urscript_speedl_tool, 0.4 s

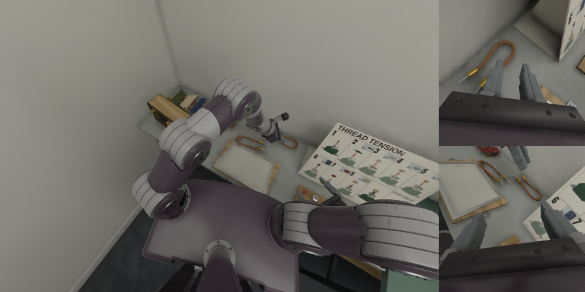R 363 649 152, -27 42 87, 80 -41 44, 94. L 308 683 409, 74 68 6, 4 4 -100, 30. Base. Camera 802, 0 88 47, 100 0 0

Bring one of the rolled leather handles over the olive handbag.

speedl(in_tool([0.000, 0.000, 0.000, 0.00, 0.00, 0.00]), a=5) # right
rq_move(0) # right
speedl(in_tool([-0.020, 0.012, 0.168, -0.03, 0.02, -0.09]), a=5) # left
rq_move(174) # left
set_base([0.000, 0.000, 0.000])
